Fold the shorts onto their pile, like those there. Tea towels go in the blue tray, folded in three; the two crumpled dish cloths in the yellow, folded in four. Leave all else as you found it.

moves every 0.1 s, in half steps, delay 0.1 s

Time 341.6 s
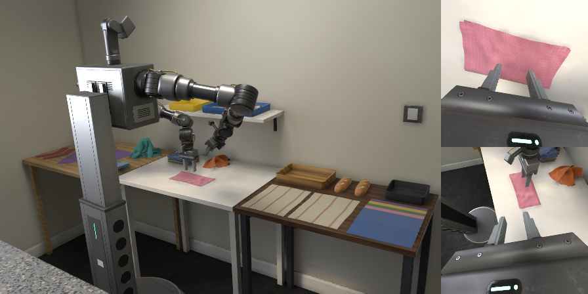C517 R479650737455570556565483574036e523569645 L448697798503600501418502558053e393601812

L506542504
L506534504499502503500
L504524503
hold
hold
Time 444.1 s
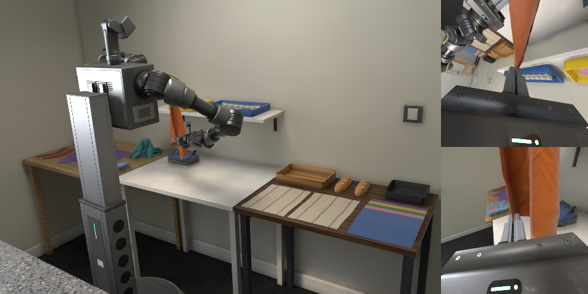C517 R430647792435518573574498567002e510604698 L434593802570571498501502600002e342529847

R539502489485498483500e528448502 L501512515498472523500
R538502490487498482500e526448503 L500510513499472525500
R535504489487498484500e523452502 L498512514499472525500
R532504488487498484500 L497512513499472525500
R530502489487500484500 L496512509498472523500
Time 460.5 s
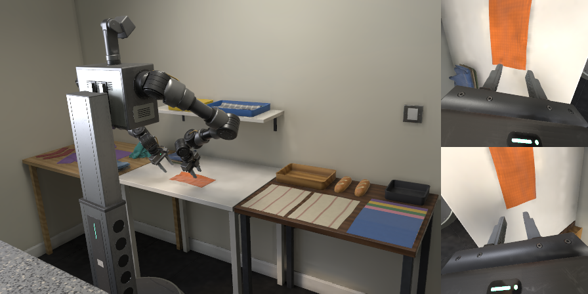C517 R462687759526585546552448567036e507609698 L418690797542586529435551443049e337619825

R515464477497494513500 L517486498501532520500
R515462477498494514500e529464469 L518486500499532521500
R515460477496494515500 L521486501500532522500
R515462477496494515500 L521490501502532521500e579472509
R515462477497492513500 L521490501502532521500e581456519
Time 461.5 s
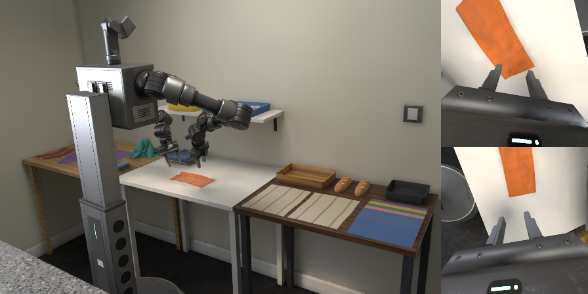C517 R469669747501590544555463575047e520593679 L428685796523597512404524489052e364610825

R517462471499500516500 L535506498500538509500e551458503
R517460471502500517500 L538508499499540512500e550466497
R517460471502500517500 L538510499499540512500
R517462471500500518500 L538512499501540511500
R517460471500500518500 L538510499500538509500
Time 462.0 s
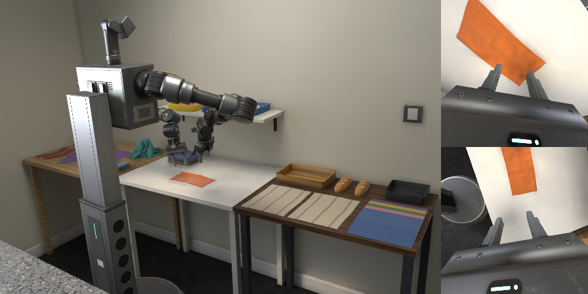C517 R473660740488589544560471575050e524583665 L436687796516599506403514521052e376601825

R515464472499500516500 L536512500500536509500
R514466475501500515500 L536510500500534509500
R513470478500500513500 L532510497500530509500
R512474480499500512500 L527510500500526509500
R510478484500500509500 L522508500501522506500
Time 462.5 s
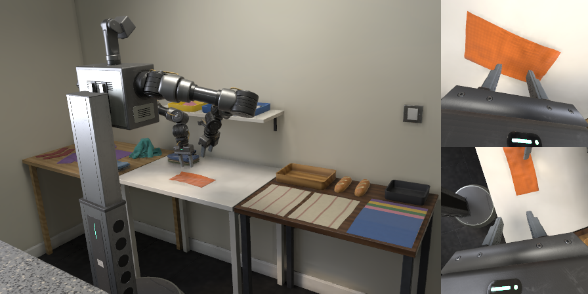C517 R477651734477587544563479574050e524574651 L445690796509600502413507549052e388598819

R507484487499502507500 L516504501502516504500
R504490494500500504500 L509502500501510502500
hold
hold
R498500501 L498500501
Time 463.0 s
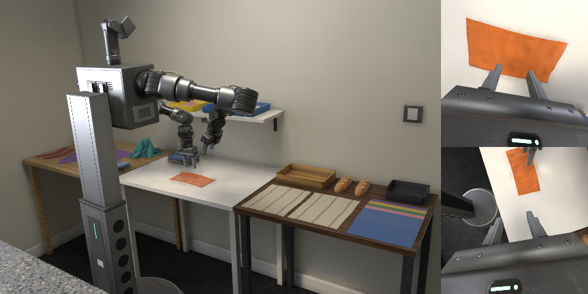C517 R478647731472585544565483574050e523571646 L449691796506600502420503560052e393597815

hold
hold
L500512500498500501500
L502526499
L504540500497498504500
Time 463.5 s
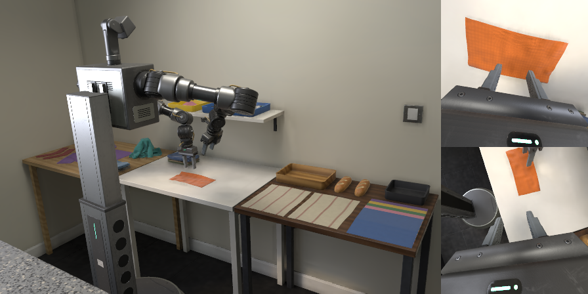C517 R478647731472585544565483574050e523571647 L448692796505600501420503560052e393597815

L505546502498498505500
L505550502498498505500
L505550502500498504500
L505542502500498504500
L504530500499500503500
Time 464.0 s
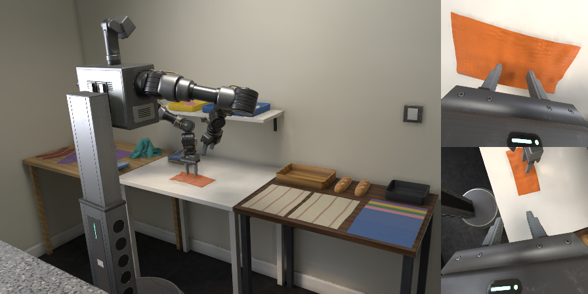C517 R478647731472585544565483574050e523571647 L450704797501600500419501558052e397602806

L502518499
L501506502500500500500
hold
hold
hold
L500500500
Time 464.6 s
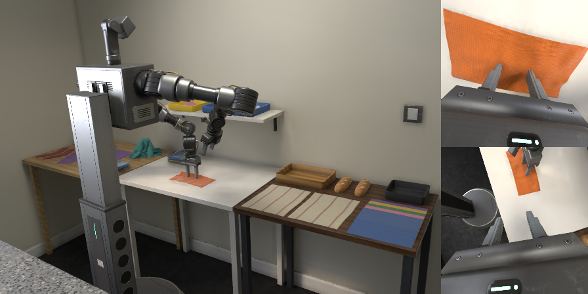C517 R478647731472585544565483574050e523571647 L450707797500600500419500558052e400604801

hold
L500502500
L500504500
L499506498
L499506498
L498506501
L498506501
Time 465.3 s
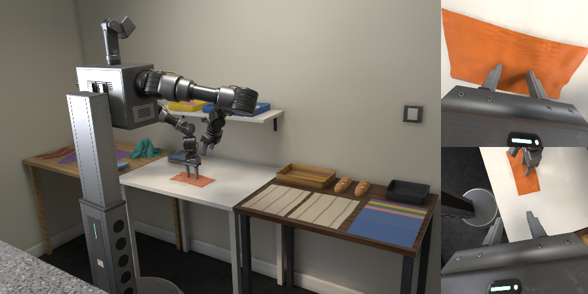C517 R478647731472585544565483574050e523571647 L450708797500600500419500558052e400604800

L500506500
L500506500
L500506500
L500506500500500500490
L500506500500500500490
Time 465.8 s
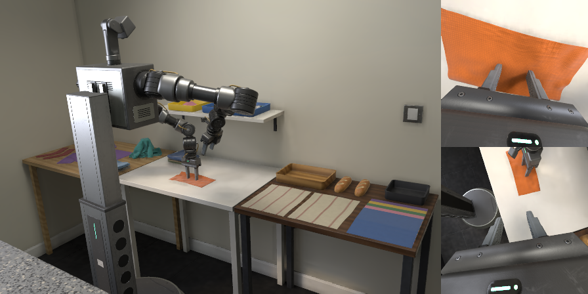C517 R478647731472585544564483574050e523571647 L450709797500600500419500558052e400605799

L500506500500500500490
L500504500
L500504500500500500493
hold
hold
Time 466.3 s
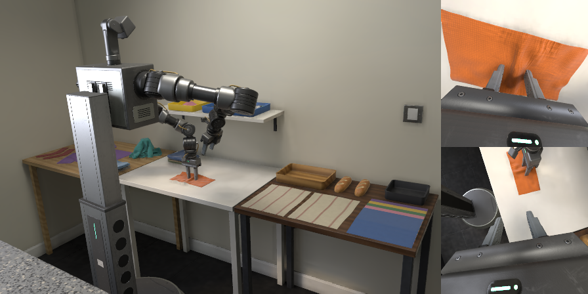C517 R478647731472585544565483574050e523571647 L450709797500600500419500558043e400605799

hold
L498504501500500500491
hold
L498506501
hold
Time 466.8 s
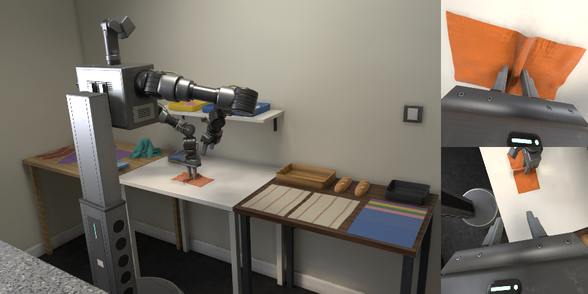C517 R478647731472585544564483574050e523571647 L450709797500600500419500558027e400605799

L500504500500500500492
hold
L498504501500500500491
hold
L498506501
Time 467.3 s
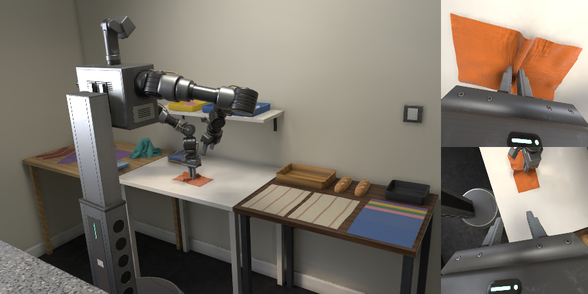C517 R478647731472585544565483574050e523571647 L450709797500600500419500558012e400605799

hold
L498504501498500501494
L498504501498500501494
hold
L498506501
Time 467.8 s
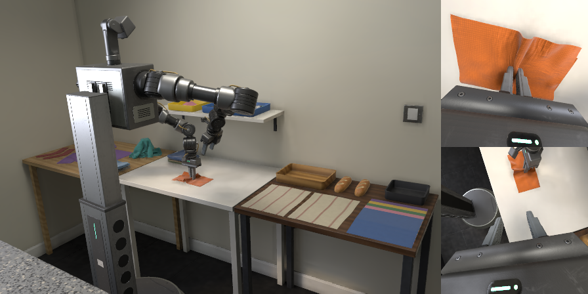C517 R478647731472585544565483574050e523571647 L450709797500600499419500558008e401605799

hold
hold
hold
L500502500
L498502501
hold
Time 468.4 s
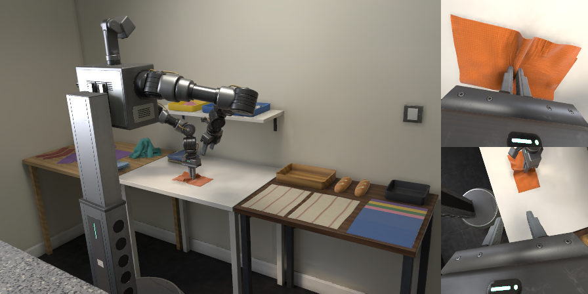C517 R478647731472585544565483574050e523571647 L450709797500600499419500558008e401605799

hold
hold
L498498501
L500492500
L501486502
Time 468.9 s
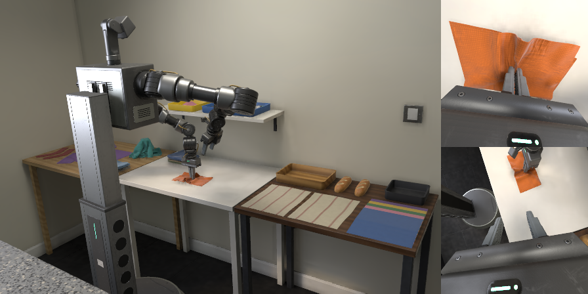C517 R478647731472585544564483574050e523571647 L450709797500600499419500558004e400605799

L501480502
L498478501
L498476501502500499500
L500474500
L500472500
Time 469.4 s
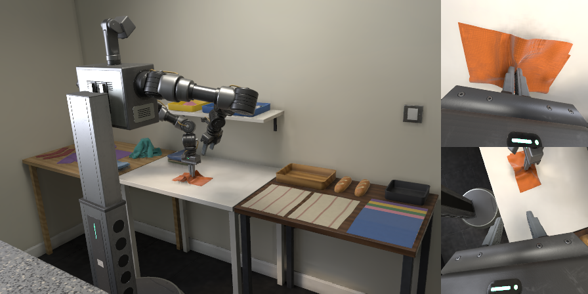C517 R478647731472585544564483574050e523571647 L450704797500600500419500558004e399602803

L500472500
L500470500
L500468500
L498468501
L498470501
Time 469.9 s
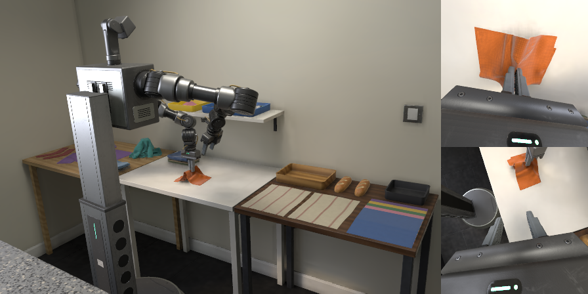C517 R478647731472585544565483574050e523571647 L450696797500600500419500558004e398599808

L500468500
L500464500
L497464499502498499500
L496462500
L496460500502496499500
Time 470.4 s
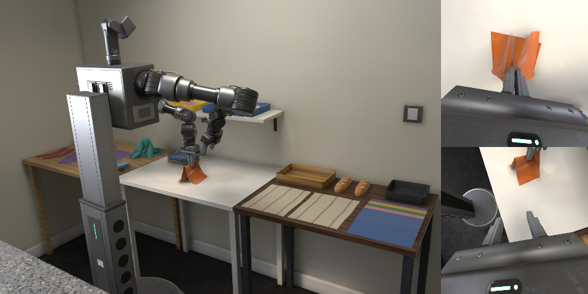C517 R478647731472585544565483574050e523571647 L450688797501600501418500557004e397595812

L496456502502496499500e497470521
L494456501502496499500e500464522
L495454503502496499500e503454523
L494454501502496499500e505450522
L492452502501492497500e501448524
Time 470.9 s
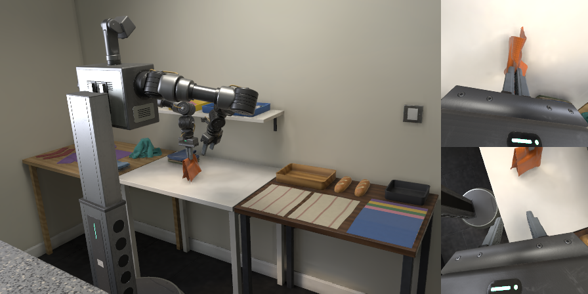C517 R478647731472585544565483574050e523571647 L449677797502600503416500555004e396588818

L487448502501490497500e496446527
L482440505500484496500e491440531
L476436505500480496500e487428536
L471430508499476494500e480424539
L467430510499472494500e474424538
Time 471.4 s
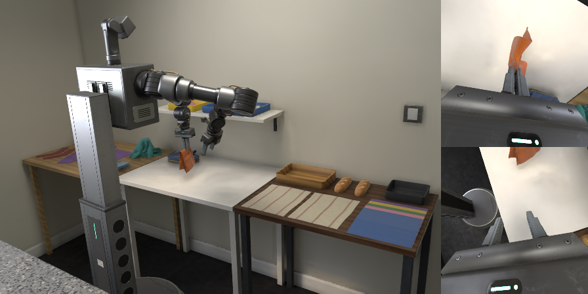C517 R478647731472585544565483574050e523571647 L445663798505600504410503544004e395573825

L465428511499470494500e469426536
L465428511499470494500e471424531
L465432511499470494500e471428526
L467438510499472494500e469442523
L471442510499474494500e470450520
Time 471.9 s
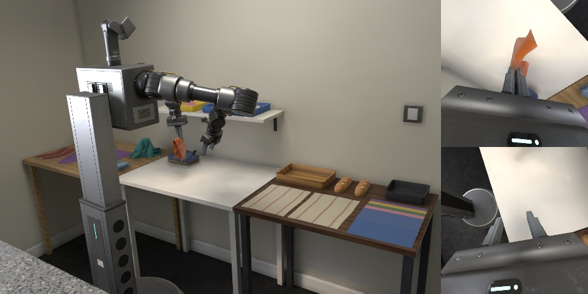C517 R478647731472585544565483574050e523571647 L437646801511599506403509520003e388555833

L473452509499476494500e475452513
L478458509500480496500e481448507
L482470505499486498500e487462505
L490480503499492498500e492476502
hold
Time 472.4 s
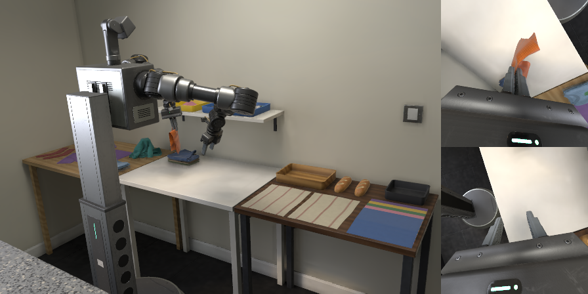C517 R478647731472585544564483574050e523571647 L431635802514599507401513504003e383543836

hold
hold
hold
hold
hold
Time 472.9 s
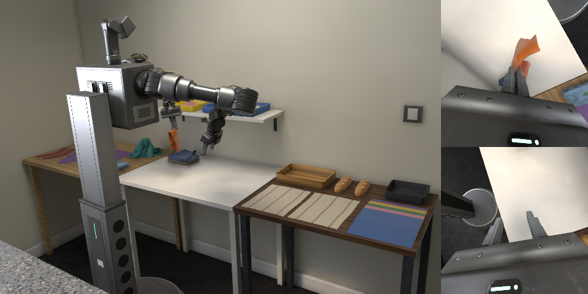C517 R478647731472585544564483574050e523571647 L431635803514599507401514503003e382542836

hold
hold
L500500500
hold
hold
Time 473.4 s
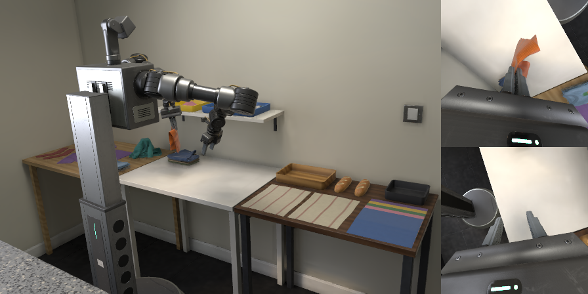C517 R478647731472585544565483574050e523571647 L431635803514599507401514503003e382542836

hold
hold
hold
hold
L497488504501504502500
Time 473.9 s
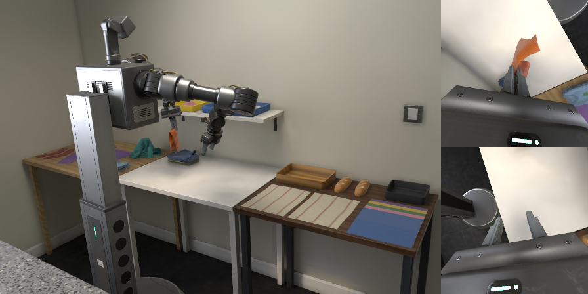C517 R478647731472585544565483574050e523571647 L431635803514599507401514503003e382542836

L496478506503510501500
L496466509503514501500
L492460511503516501500
L491450513505518502500
L490446516505522502500
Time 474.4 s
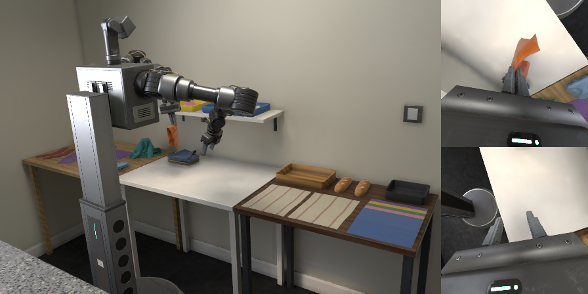C517 R478647731472585544565483574050e523571647 L430628805514599508402513513003e380537837

L490442516505524502500
L491438518505524502500e471436497
L489434519505526502500e471422488
L489432519506528504500e469424487
L488432520506528504500
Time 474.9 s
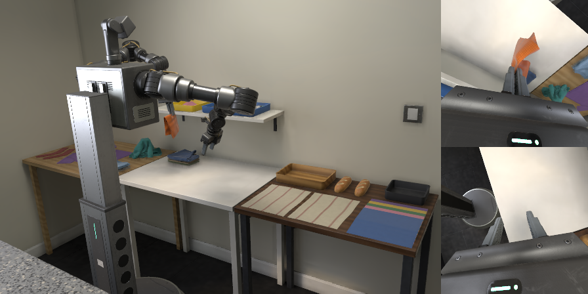C517 R478647731472585544565483574050e523571647 L428613809514598510406510534003e374523836

L490432521506528504500
L489434523505530502500
L489436523507530501500
L489438523508530503500
L491440522508530503500
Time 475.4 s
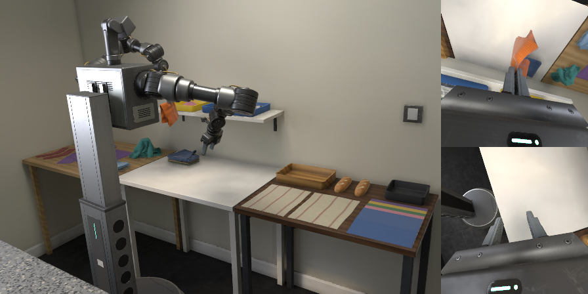C517 R478647731472585544565483574050e523571647 L425597814515598512418506557003e364511835

L493444521506530504500
L495448521506528504500
L496456522506528504500e476468488
L496462522505526502500e476464483
L497470524506524504500e478462480
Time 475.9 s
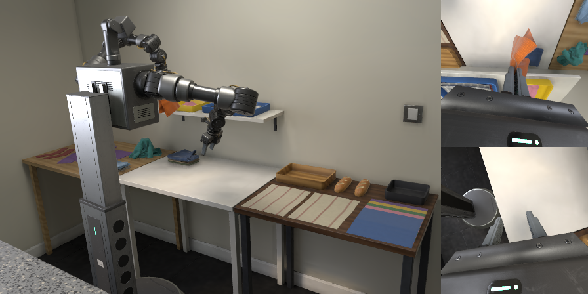C517 R478647731472585544565483574050e523571647 L423584820516598513434500576003e357503832

L499472525508524503500e486468480
L500474527509526504500
L503474528509524504500
L503474532509524504500
L505474536511524504500
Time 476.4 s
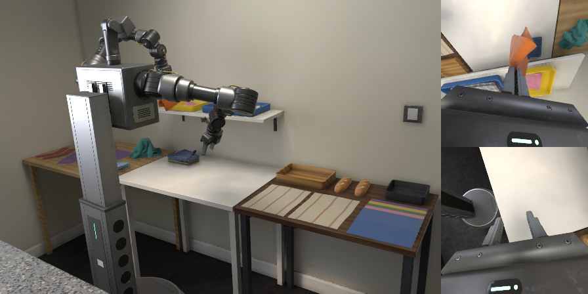C517 R478647731472585544565483574050e523571647 L423577826516597516452493587003e354496828

L506476538511526504500
L506476539509526504500
L509478540509524504500
L511478539509524504500
L514480540509524504500
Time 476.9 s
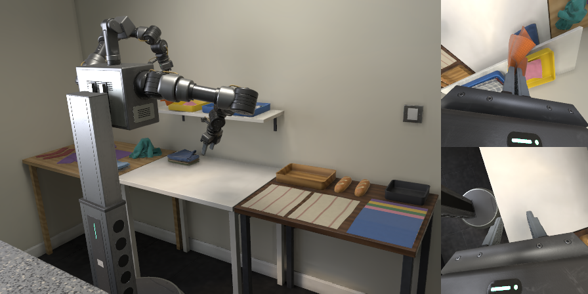C517 R478647731472585544565483574050e523571647 L425571836516597521472485595003e353493827

L514480542508524503500
L515482544508524503500
L515484544511524504500
L517486543511524504500
L519488542509524504500
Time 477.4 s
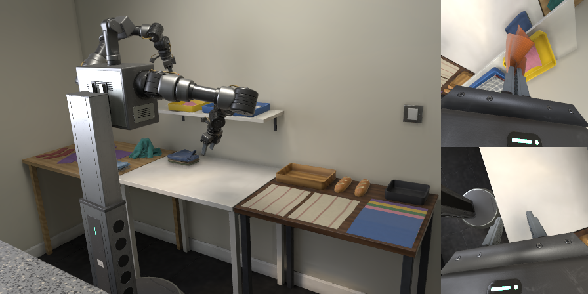C517 R478647731472585544565483574050e523571647 L429567846518595524493477597003e355493825

L523490540508524503500
L523492540508522503500
L524494539508522503500
L524496539509522504500
L527498540511522504500
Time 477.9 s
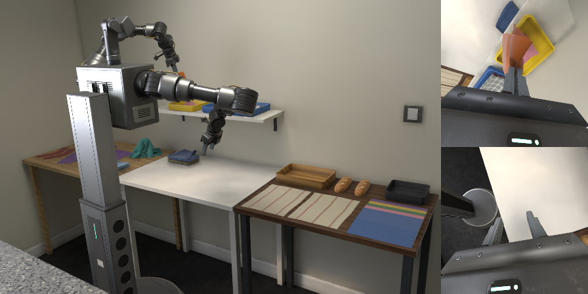C517 R478647731472585544565483574050e523571647 L434565856520594527512471595003e359493824

L530500541513522503500
L534502545513522504500
L536504549513522504500e534522501
L537506551513524504500e537530506
L538508553515524504500e535532507
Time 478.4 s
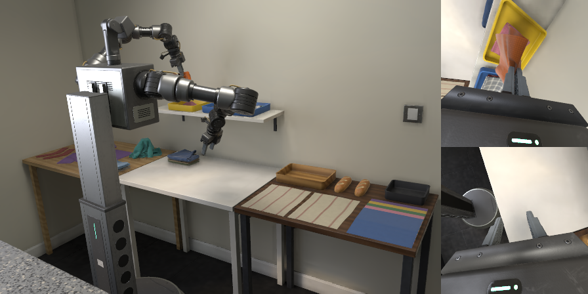C517 R478647731472585544565483574050e523571647 L443565867522592532531462587003e368496823

L537510551514522502500e539534507
L536510549513520503500e538536505
L534510545510518502500e538538503
L532510542510516502500e538536501
L528512537507510501500e536536500
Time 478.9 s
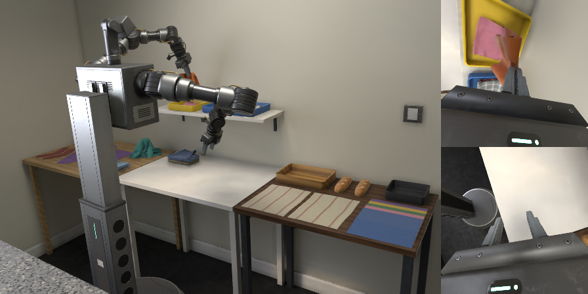C517 R478647731472585544565483574050e523571647 L451568879526589537547455576003e377505825

L523512531505508502500e535534498
L518514527504504500500e530532498
L515516521
L514520520
L513520518502500499500
